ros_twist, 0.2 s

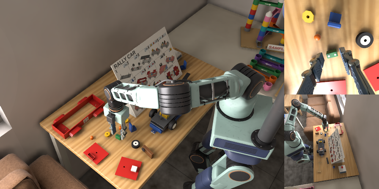R 504 112 43, 0 0 -100, -96 29 0, 42. Base. Camera 192 845 1138, 18 -66 -73, -96 -28 1

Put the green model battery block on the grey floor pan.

twist: {linear: {x: 0.001, y: 0.000, z: -0.045}, angular: {x: 0.00, y: 0.00, z: 0.00}}
gripper: {position: 0.042}
cmd_vel: {linear: {x: 0.000, y: 0.000}, angular: {z: 0.00}}
